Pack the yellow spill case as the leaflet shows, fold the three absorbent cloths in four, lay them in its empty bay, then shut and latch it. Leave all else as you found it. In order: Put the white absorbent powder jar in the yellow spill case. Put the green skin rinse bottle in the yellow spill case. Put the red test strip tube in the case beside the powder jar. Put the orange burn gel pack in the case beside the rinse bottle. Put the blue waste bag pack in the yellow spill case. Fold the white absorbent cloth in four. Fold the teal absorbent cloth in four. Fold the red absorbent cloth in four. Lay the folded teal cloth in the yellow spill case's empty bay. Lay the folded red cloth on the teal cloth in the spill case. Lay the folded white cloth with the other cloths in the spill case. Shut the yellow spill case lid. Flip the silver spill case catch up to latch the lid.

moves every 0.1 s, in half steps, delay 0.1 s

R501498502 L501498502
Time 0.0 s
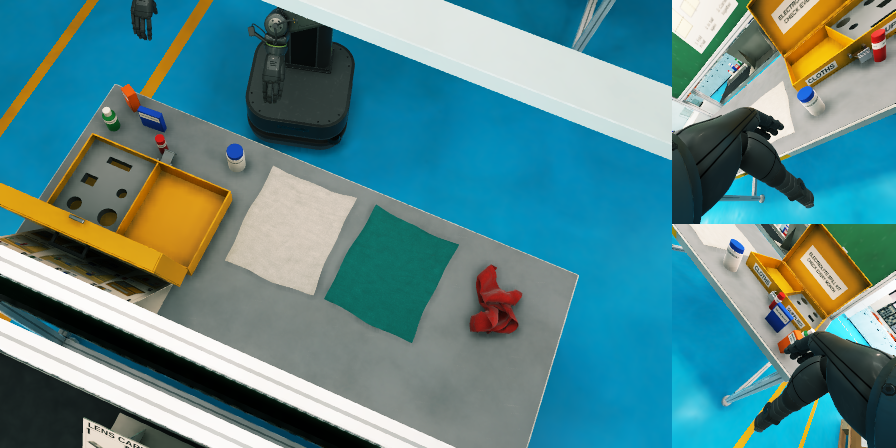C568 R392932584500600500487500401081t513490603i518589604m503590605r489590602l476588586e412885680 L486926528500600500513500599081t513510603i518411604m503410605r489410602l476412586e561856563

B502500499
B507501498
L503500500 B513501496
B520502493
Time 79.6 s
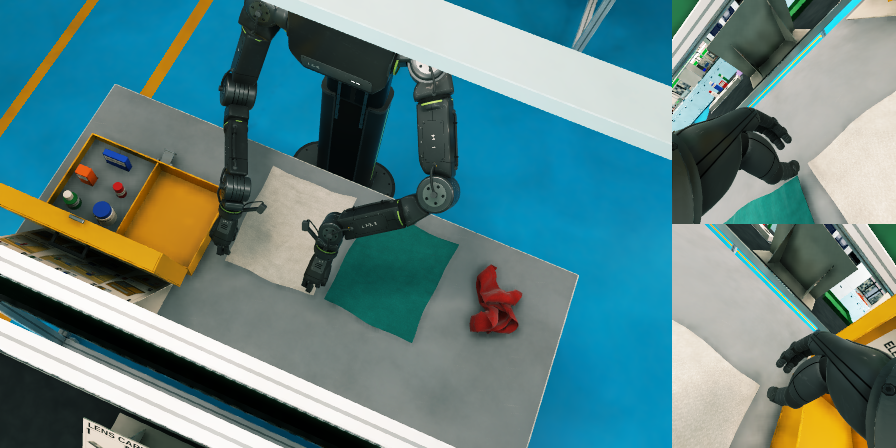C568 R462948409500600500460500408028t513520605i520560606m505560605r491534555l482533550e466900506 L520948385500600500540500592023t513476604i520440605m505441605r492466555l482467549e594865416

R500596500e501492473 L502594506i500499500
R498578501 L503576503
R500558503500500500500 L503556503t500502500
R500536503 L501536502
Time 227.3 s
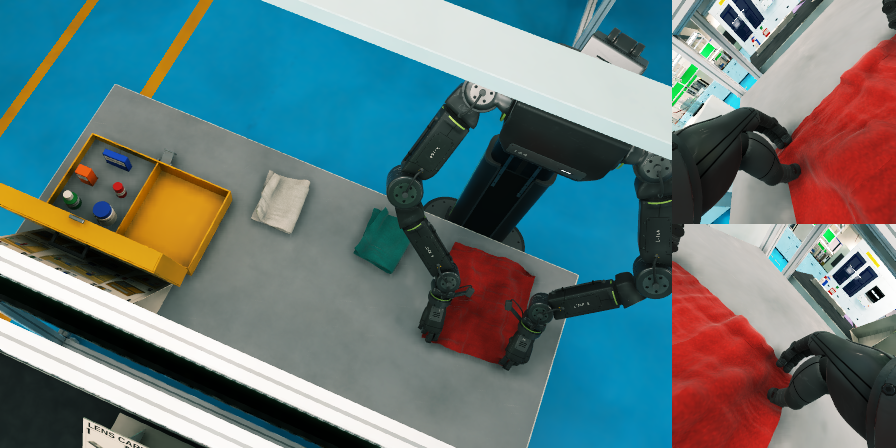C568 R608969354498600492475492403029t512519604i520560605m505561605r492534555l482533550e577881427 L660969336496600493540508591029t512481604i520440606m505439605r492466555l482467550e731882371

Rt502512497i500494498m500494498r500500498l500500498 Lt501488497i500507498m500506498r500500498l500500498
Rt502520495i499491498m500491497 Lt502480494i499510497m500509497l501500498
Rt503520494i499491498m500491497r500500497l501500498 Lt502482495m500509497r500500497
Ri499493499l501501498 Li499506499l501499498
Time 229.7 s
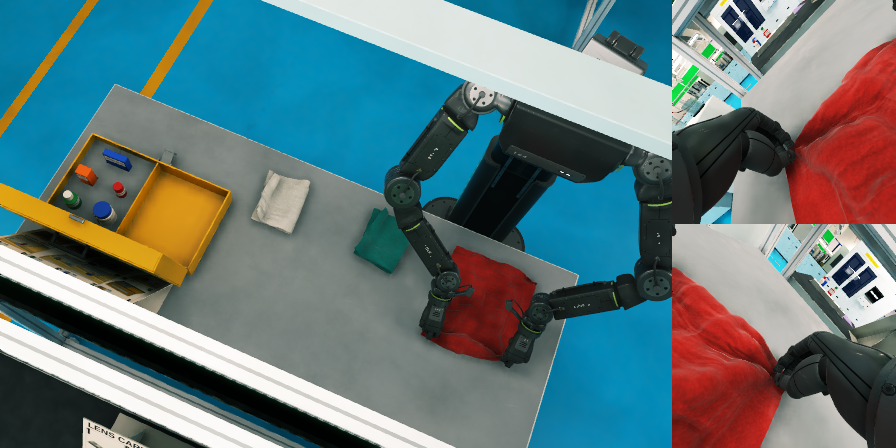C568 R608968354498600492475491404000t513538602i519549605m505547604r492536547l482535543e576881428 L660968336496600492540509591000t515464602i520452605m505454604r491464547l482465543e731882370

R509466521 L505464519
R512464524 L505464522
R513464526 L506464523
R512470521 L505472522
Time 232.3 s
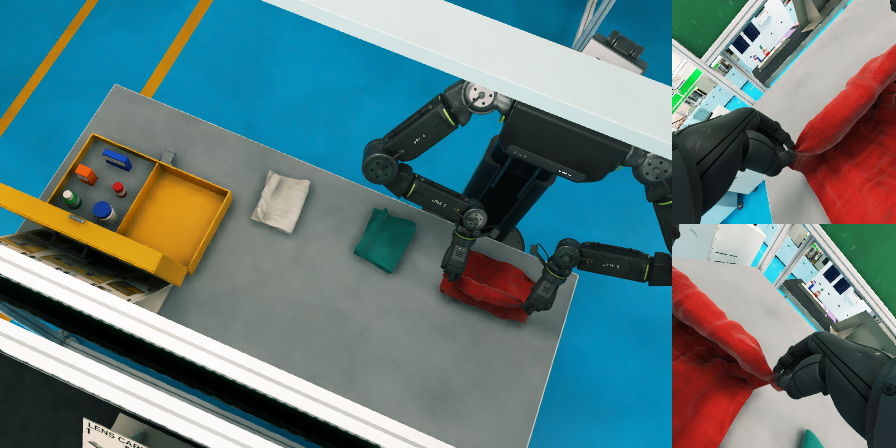C568 R621944391497599490470490405000t513538602i519548605m506547604r492536547l482535543e562877443 L671944369495599491547510588000t515464602i520452605m505454604r491464547l482465543e752874374

R517522553494502502500e521542568 L516520549494502502500
R509516534 L510514531
hold
hold
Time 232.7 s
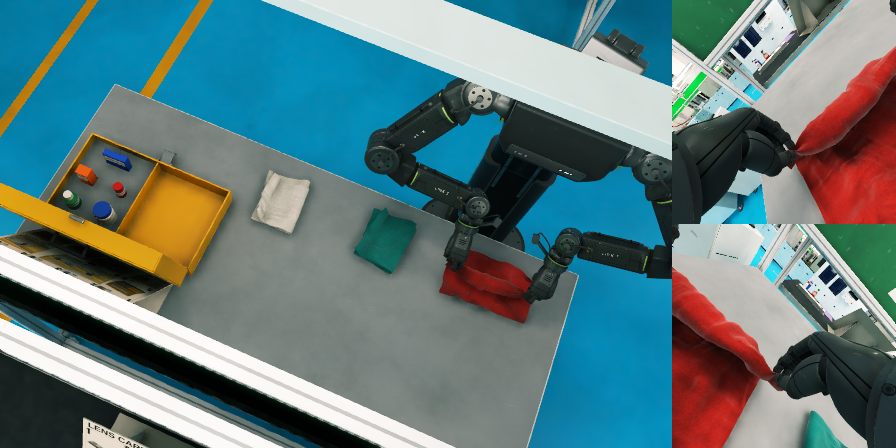C568 R623947399496599487469487406000t513538602i519548605m506547604r492536547l482535543e565884453 L674947376494599488547514587000t515464602i520452605m505454604r491464547l482465543e753876378

hold
hold
hold
R505504506 L504504505
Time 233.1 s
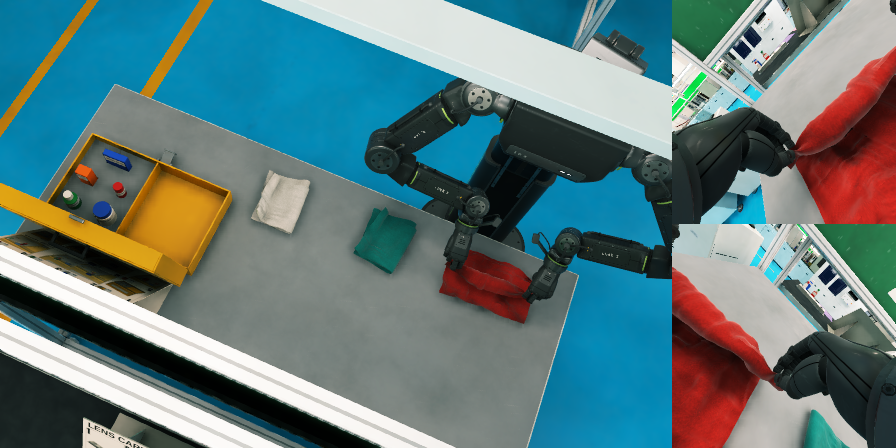C568 R623947399496599487469487406000t513538602i519548605m506547604r492536547l482535543e565884454 L674947377494599488547514587000t515464602i520452605m505454604r491464547l482465543e753877378

R510510510e511514514 L509512508
R517522517e523524528 L517524515
R524534527e531532539 L525534521
R528542531e536536545 L529542526
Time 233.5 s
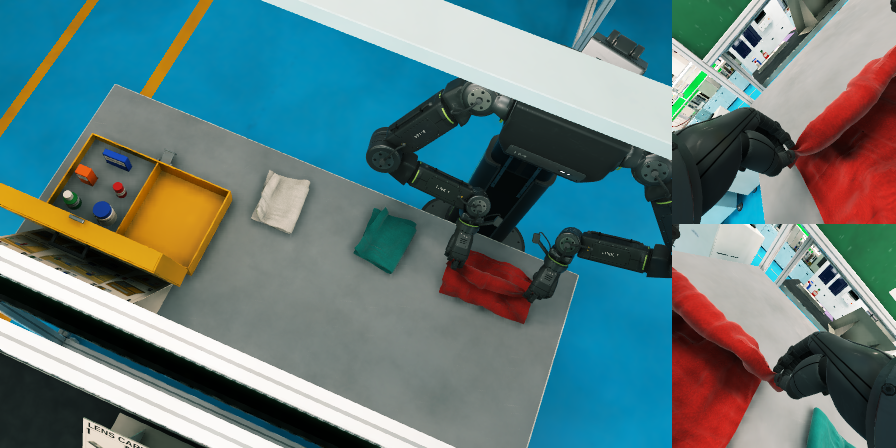C568 R625949400496599487469487406000t513538602i519548605m506547604r492536547l482535543e566886456 L675950378494599488547514587000t515464602i520452605m505454604r491464547l482465543e754877379

R530546535498500501500e541536547 L530548530498500501500
R528550534496500501500e541534551 L526552533497500503500
R523552535491500502500e541530554 L524552532493500503500
R519550533483500504500e545528559 L518550532483500508500
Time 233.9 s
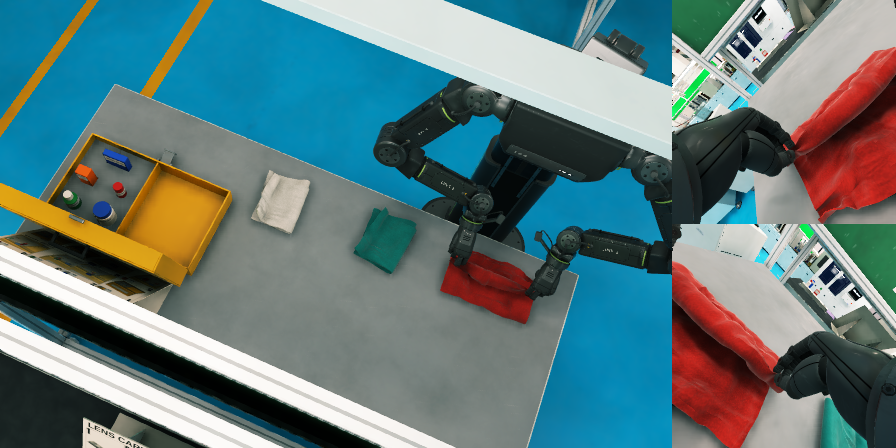C568 R629957405495599486469486406000t513538602i519548605m506547604r492536547l482535543e572892463 L680957382493599487547515587000t515464602i520452605m505454604r491464547l482465543e755879382

R515546531473500509500e549528561 L515544529474500513500e495536548
R511540530466500512500e552526561 L511538527468500518500e498540561
R510534525462500513500e552522555 L510532522467500519500e499540565
R509524521466500512500e546518545 L508524519470500517500e500532557
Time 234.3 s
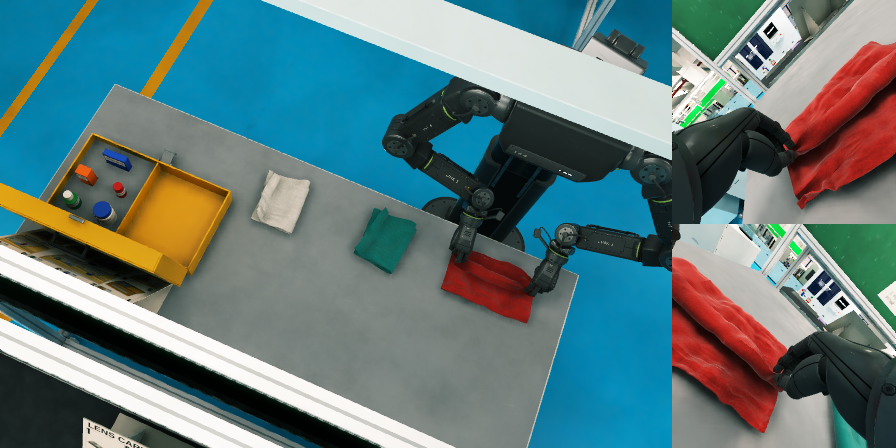C568 R631964409491596473469472409000t513538602i519548605m506547604r492536547l482535543e580896472 L682964385486596474546529584000t515464602i520452605m505454604r491464547l482465543e754884388

R507516515475498507500e535512534 L507516515479500512500e500522544
R505508509485498504500 L502508509486500508500
hold
hold
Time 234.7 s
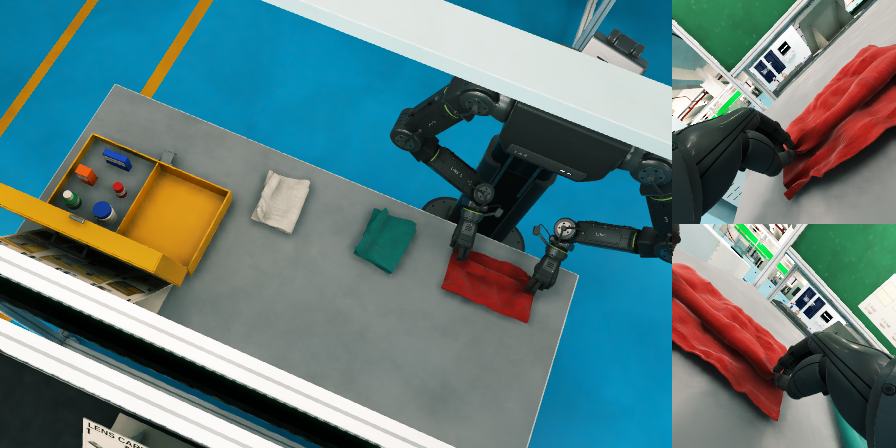C568 R632966411487591461471459414000t513538602i519548605m506547604r492536547l482535543e586898478 L683967387480591464543542580000t515464602i520452605m505454604r491464547l482465543e754888396

R500500500
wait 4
R497500500
hold
hold
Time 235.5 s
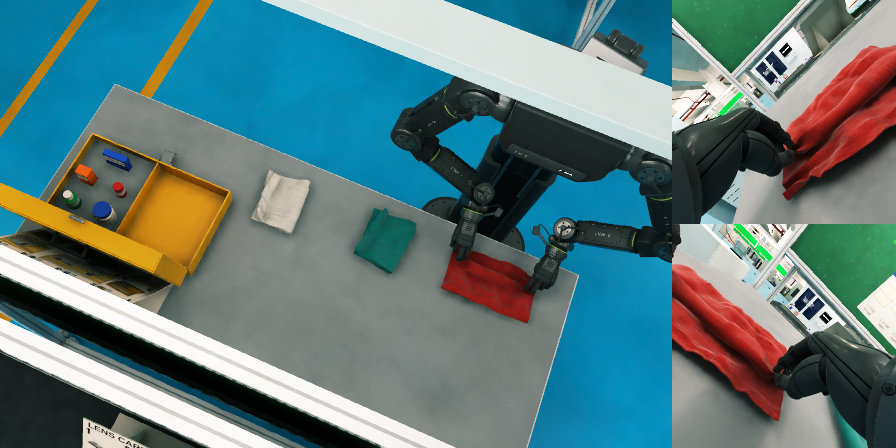C568 R632966411487591460471458414000t513538602i519548605m506547604r492536547l482535543e586898478 L682967387479591463543543580000t515464602i520452605m505454604r491464547l482465543e754889397

R500500500
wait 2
R500498500t501510496i499491497m499494497r500500501l500500501 L501498502t500489495i498509497m500505497r500500501l500500501
R500496500t500503499i500496498m499498499l501498502e504500512 L501496502t499497499i499504499m500501499r500500503l500500502e508498509
R498492501t499488502i500506500m500507501r500499505l501499504e507500518 L501492502t498511502i500494500m501491501r500502507l501502506e513498513
R500490503t499479502i500515500m500516501r500498507l501498506e506498521 L501490502t498521502i500485500m501483501r500501505l500501504e514496514
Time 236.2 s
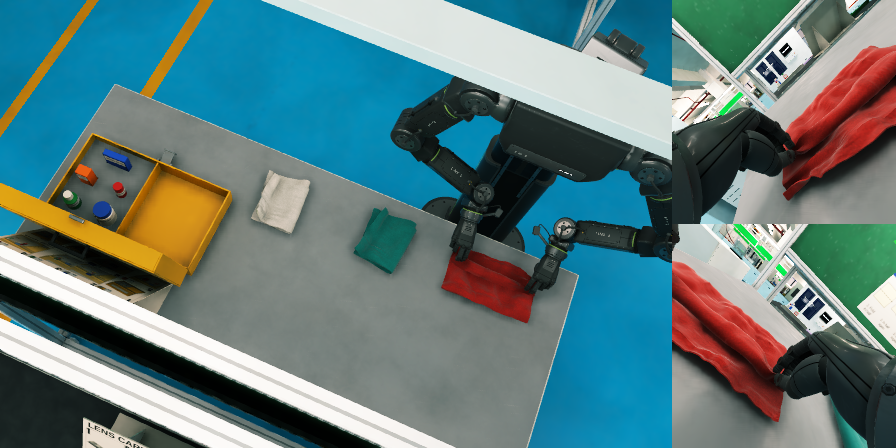C568 R632966410487591460471458414000t513538602i520548605m505547604r492536547l482535543e586898479 L682966387479591463543542580000t514464602i520452605m505454604r491464548l482465543e754889397

R502492509t499475502i500518500m500518501l500499505e508498522 L502492506t498524502i500482500m501482501e514498517
R502494512t500485501i500511500m500512500e508498522 L505494509t500514501i500489500m500489501r500500502l500500501e512498518
R502498512i500504500m500504500r500500502 L506498511m500497500l500500501
Rt500499500l500500501
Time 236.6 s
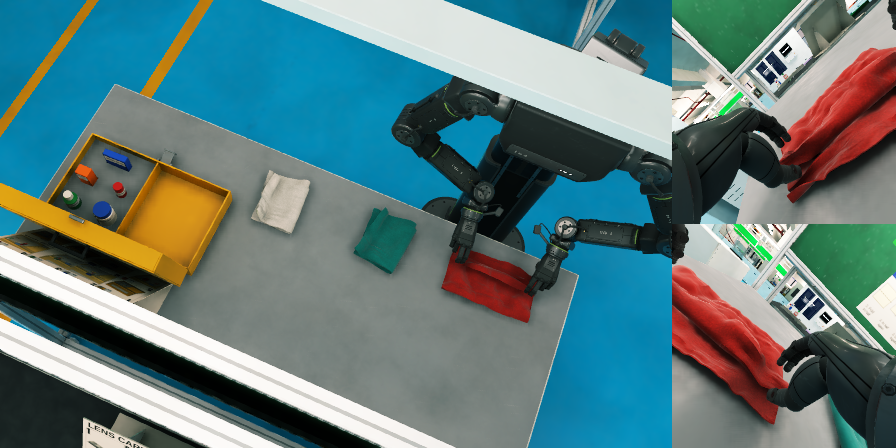C568 R632965411487591460471458414036t512516604i520564605m505564605r492534554l482533549e587898482 L683965388479591463543542580037t512485604i520436605m506436605r491466553l481466548e756888400

Lt500499500m500501500r500500501l501500501
R501500502 Lr500500501
hold
Ll500500501
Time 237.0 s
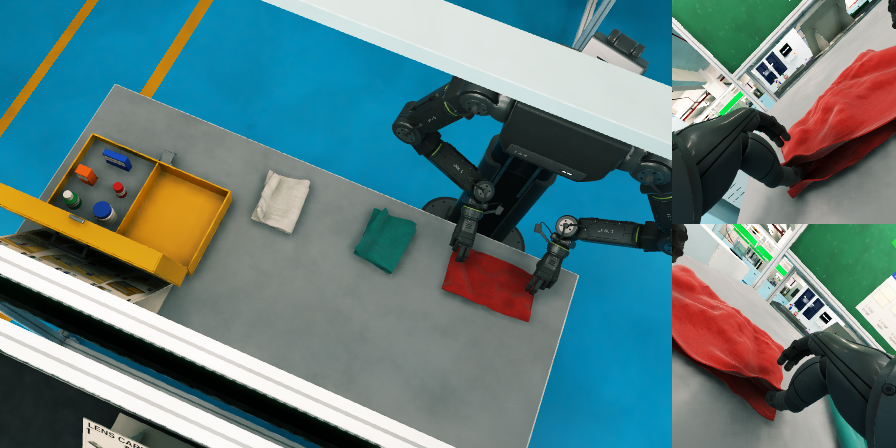C568 R632965412487591460471458414037t512514604i520564605m505564605r492534555l482533550e588898483 L683965388479591463543543580036t513485604i520436605m506436605r491466555l482467549e757888401

hold
R500498503 L501498502
R497498513 L508498507
R495498522e500494523 L516498513e514494514
R492496535e502490537 L528496519e524490524
R491492540 L536490522502502499500e534484529
